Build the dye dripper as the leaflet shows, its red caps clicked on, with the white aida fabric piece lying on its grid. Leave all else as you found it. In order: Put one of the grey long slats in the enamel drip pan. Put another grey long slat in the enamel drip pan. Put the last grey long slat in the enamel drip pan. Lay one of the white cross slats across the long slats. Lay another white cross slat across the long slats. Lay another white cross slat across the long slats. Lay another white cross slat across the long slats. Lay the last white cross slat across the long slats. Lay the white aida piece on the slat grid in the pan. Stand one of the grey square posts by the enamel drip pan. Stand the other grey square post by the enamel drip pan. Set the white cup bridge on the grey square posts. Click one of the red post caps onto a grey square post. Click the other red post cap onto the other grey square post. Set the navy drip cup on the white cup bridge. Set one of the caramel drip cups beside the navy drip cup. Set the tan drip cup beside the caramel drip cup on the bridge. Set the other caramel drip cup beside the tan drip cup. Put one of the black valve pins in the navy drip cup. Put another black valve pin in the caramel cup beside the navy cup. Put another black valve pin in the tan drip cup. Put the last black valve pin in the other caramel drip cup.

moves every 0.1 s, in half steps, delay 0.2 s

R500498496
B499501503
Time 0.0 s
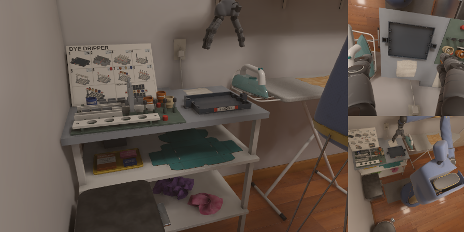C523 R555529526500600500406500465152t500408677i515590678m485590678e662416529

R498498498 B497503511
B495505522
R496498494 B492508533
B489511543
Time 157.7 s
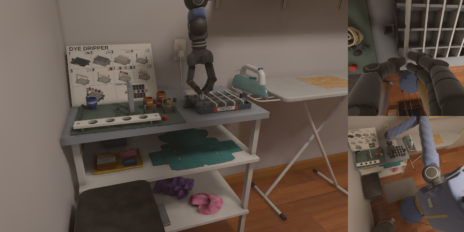C523 R530575498511599503596488525001t500488676i515511678m485511678e601415489

R508504498502498500500
hold
hold
hold
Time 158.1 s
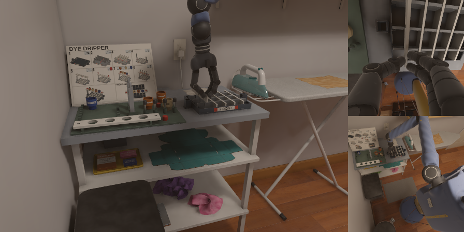C523 R533578498512599504595487529001t500488676i515511678m485511678e601415489

R502498498
R502502496
R502506496500500502500
R502508494
R504506496
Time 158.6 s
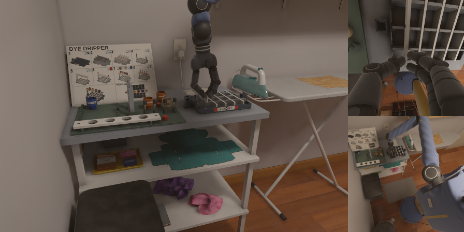C523 R533579498512599504595487529001t500488676i515511678m485511678e601415489

R502506496
R502508498
R502508498e488516501
R502506498
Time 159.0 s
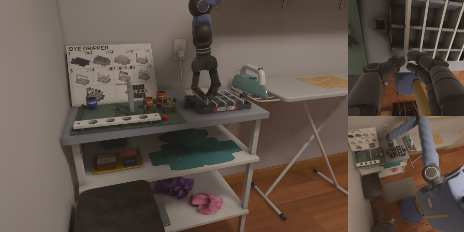C523 R534581498511599504595488529001t500488676i515511678m485511678e600415489

R500506498
R500506498
R500508498
R500508498
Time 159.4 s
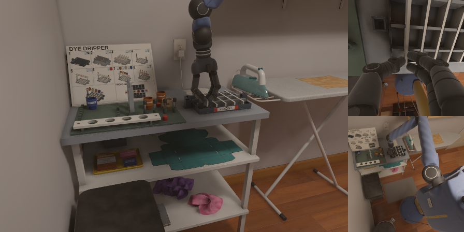C523 R534583498512599504595488529001t500488676i515511678m485511678e599417489

R502506498
R502504498
Rt500515493i500488494
hold
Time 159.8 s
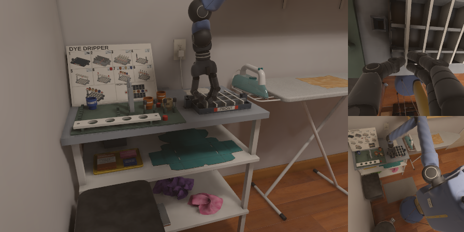C523 R533585498512599504595488529001t500488676i515511678m485511678e598418489

hold
hold
Rt500511495i500491496m500491496
Rt500504499i500497499m500497499
Rt500499500i500501500m500501500
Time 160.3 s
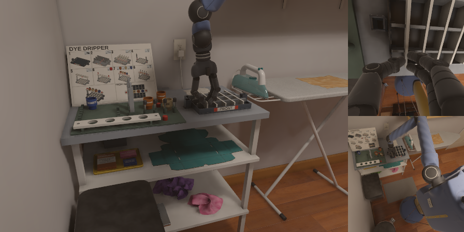C523 R534586498511599504595488529001t500488676i515511677m485511677e597418489

Rt500498500i500502500m500502500
Rt500497499i500503500m500503500
Rt500496499i500504500m500504500
Rt500488500i500514501m500512501
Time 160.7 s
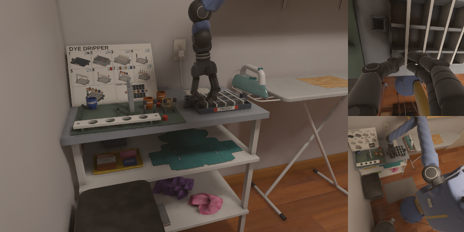C523 R533586498511599504595488529004t500486677i515512677m485513678e597418489

Ri500516500m500511500
Ri500511500
Ri500503500
hold
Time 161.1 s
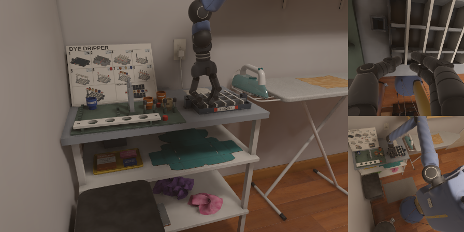C523 R533586498511599504595488529023t500476676i515523678m485522678e597418489

hold
R502494500
R500482506
R499470518498500500500
R496468538498500502500
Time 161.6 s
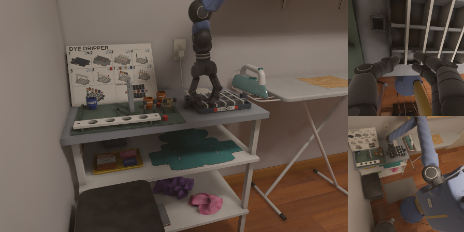C523 R533586498511599504595488529030t500473677i515526678m485525678e597418489

R493472558498498504500e502500500
R490482577498498504500e494508500
R489490591498498504500e484514501
R487494595498496504500e472514500
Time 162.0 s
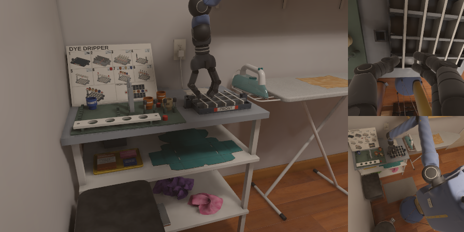C523 R532580506510599503595490530030t500473677i515526678m485525678e600415489

R487494595500496506500e470518500
R487494593500498506500e468524500
R487492595500498506500
R487494593500496506500
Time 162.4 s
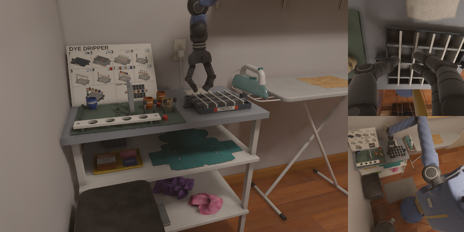C523 R529579527507600501595493532030t500473677i515526678m485525678e598417489

R489494593500496506500
R489496591500498506500e438540494
R489498585500498504500e440548493
R490500571500498504500
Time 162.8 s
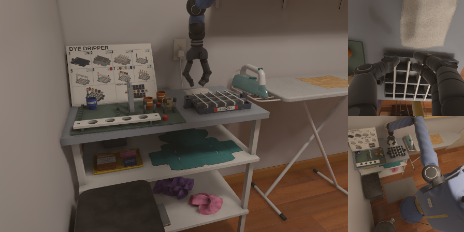C523 R527579548503600500594498534030t500473677i515526678m485525678e590421488

R493502556500498504500
R496504536
R497506520
R500502508
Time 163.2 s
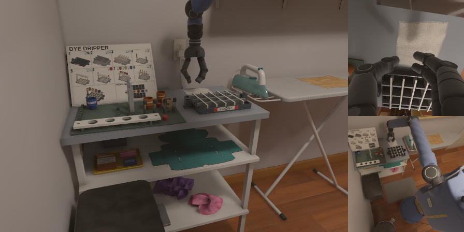C523 R524580564500600498594501535030t500473677i515526678m485525678e580428487

R502498498502500502500
hold
hold
hold
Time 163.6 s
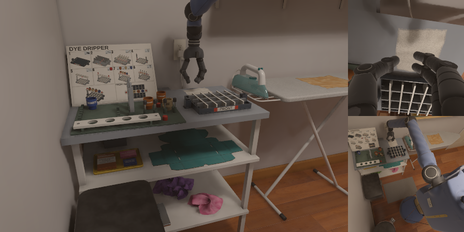C523 R524581568499600499593501536030t500473677i515526678m485525678e577430487

hold
R504496494
hold
hold
hold
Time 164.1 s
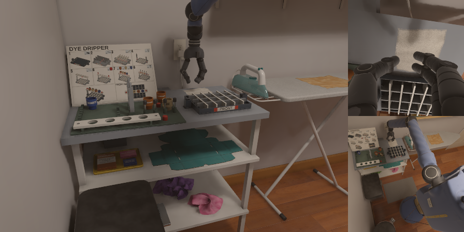C523 R524581568499600499593501536030t500473677i515526678m485525678e578430487

R504506494
R504514494
R502518494
R502516494
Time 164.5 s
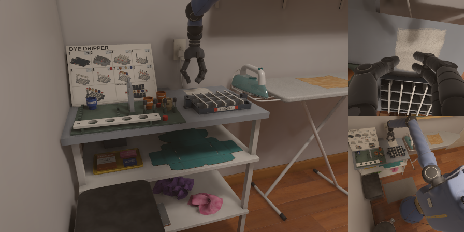C523 R524582567499600499593501536030t500473677i515526678m485525678e578430487

R504514494500500500500
R504514496e461522488
R502522496e447522487
R504530494
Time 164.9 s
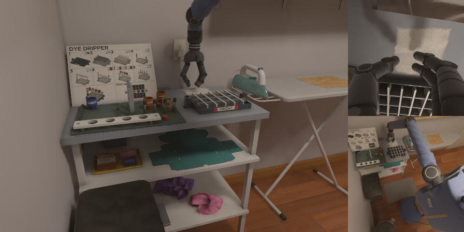C523 R524586567499600499593501536030t500473677i515526678m485525678e575433486

R504530492
R502522494e453530487
R502512494
R506502492
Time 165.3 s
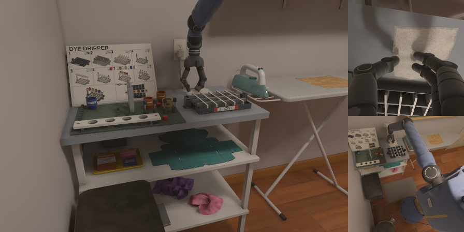C523 R524594567500600498593501536030t500473677i515526678m485525678e568436484

Ri500500501
Rm500501501
hold
Ri500501501
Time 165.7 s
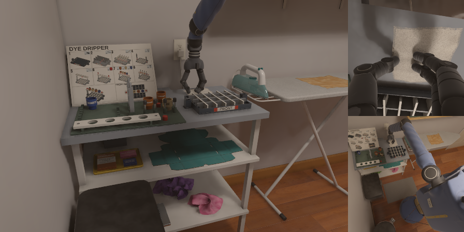C523 R524596567499600498593501536029t500473676i515525677m485525677e565437483

Rt500503501i500497501m500497501
Rt500504500m500496500
R501496490t500505500i500496500m500496500
R501494490t500505500i500495500m500495500
Rt500505500
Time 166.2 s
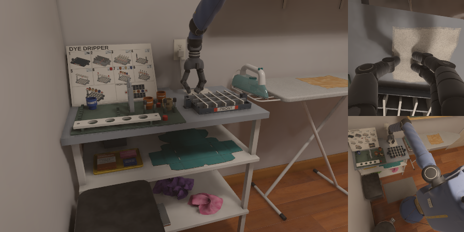C523 R524596567499600499593501536023t500476677i515522678m485522678e565437483

Rt500505500i500496500m500496500
Rt500505500i500496500m500495500
R502492492t500505500i500496500
Rt500504500i500496500m500496500
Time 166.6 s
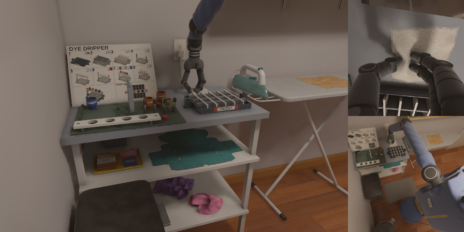C523 R524596567499600498593501536013t500482676i515517678m485517678e566437483

Rt500504500i500496500m500495500
R504494492t500504500i500496500
Rt500504500i500496500m500495500
Rt500504500i500496500m500495500
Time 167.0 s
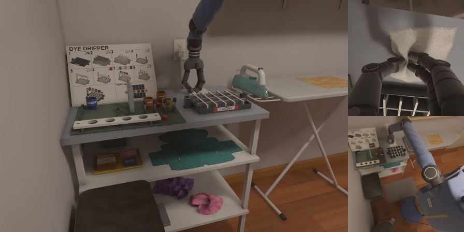C523 R524596567499600498593501536003t500487676i515513678m485512678e566437483

Rt500504500i500496500m500495500
Rt500504500i500496500m500495500
Rt500504500i500496500m500495500
Rt500499500i500495500
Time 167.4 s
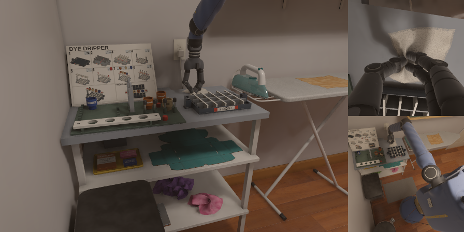C523 R524596567499600498593501536000t500491677i515509678m485508678e566437483

R501494490i500495500m500499499
Rt500511495i500493497m500491496
R502494492t500522490i500487493m500484492
Rt500529484i500481489m500478489
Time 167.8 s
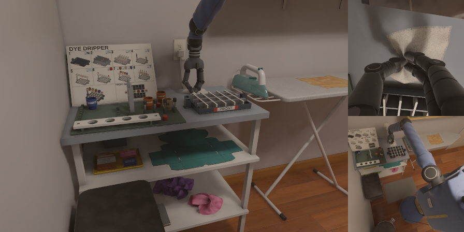C523 R524595567499600498593501536000t500490677i515506679m485506679e566437483

hold
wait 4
R504494492
hold
hold
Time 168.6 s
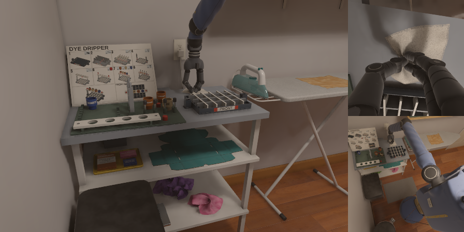C523 R524596567499600498593501536000t500492676i515505678m485506678e566436484

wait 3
R502482492
R504472492
R508456494
R512442495500500498500
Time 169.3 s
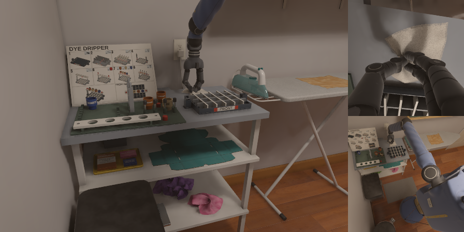C523 R524594567499600499593501536000t500492676i515505678m485506678e567436484

R516428499
R520422501
R524418505
R526420504
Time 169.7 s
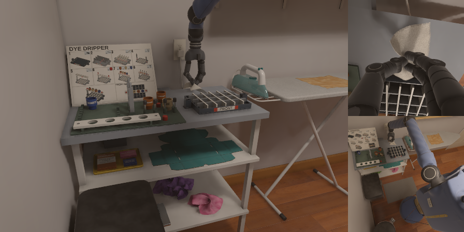C523 R526582568500600499593500536000t500492676i515505678m485506678e574428486

R528424494498502498500
R527428480500502498500
R532430466500502496500
R543434453500502494500
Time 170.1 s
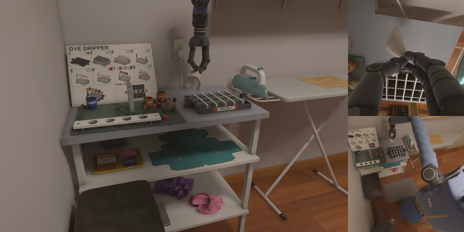C523 R531565568500600499593500536000t500492676i515505678m485506678e582415486

R555456443500502492500
R562480436502504492500e536466496
R566494434502504492500e536476498
R566496432501502490500e530478496
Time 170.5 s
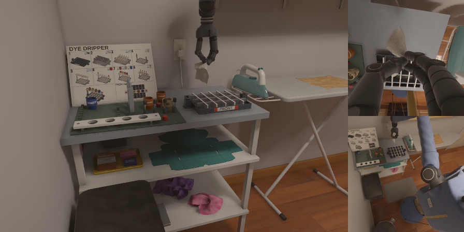C523 R541554557505600501594495534000t500492676i515505678m485506678e593399485

R566498430501504490500
R566498430501504490500
R564498434502502492500
R561504438502502492500e516492497
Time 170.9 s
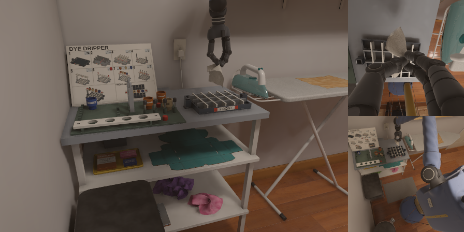C523 R556554543511599504594488531000t500492676i515505678m485506678e604390483

R549510449500502492500e508506502
R538516462500502494500
R523518475500502496500
R513516483
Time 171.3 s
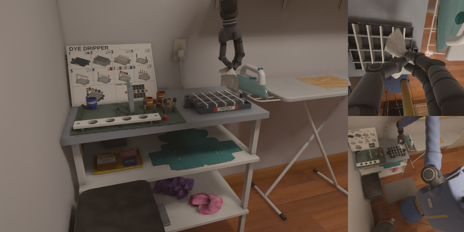C523 R568555531516599505594483530000t500492676i515505678m485506678e610385481

R506508492
hold
hold
hold
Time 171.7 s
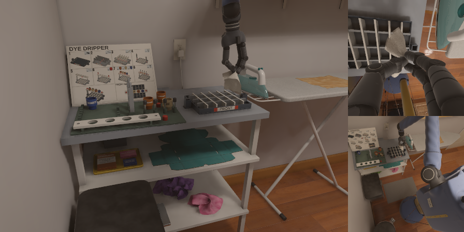C523 R570559529518598504594482530000t500492676i515505678m485506678e610385482

hold
R500496498
R500496500
hold
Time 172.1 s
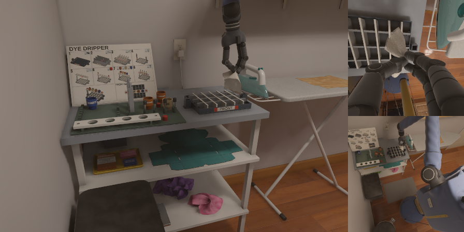C523 R570559529518598504594482529000t500492676i515505678m485506678e610385482

R500498500
hold
hold
hold
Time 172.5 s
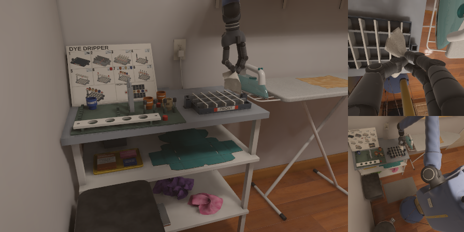C523 R570559529518598504594482530000t500492676i515505678m485506678e610385482

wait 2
R494506494
R486516493500500502500
R479526491498500506500
R475530491498500506500
R471530488498500506500
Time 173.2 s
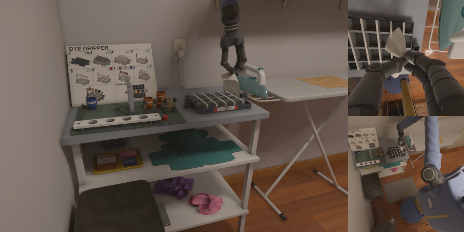C523 R568561529516599504594483530000t500492676i515505678m485506678e609387482

R469526486498500506500
R467522486498500508500e489536511
R463520486498500508500e489536511
R463518486498500506500e484532509
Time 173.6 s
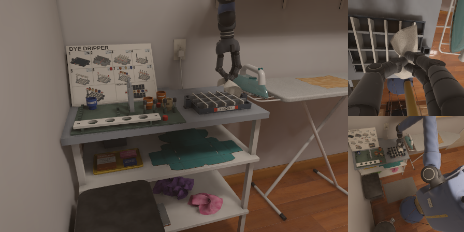C523 R562568527512599502595488530000t500492676i515505678m485506678e607392484

R463518486498500506500
R461518484498500508500
R461516484498500508500
R461514484498500506500
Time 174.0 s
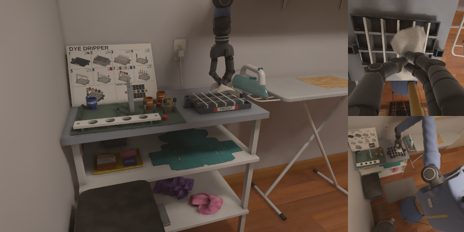C523 R554573524507600501595493530000t500492676i515505678m485506678e605397485

R461514484498500506500
R461514484498500508500e482532507
R463516486e482536507
R482524493500500504500e476534505
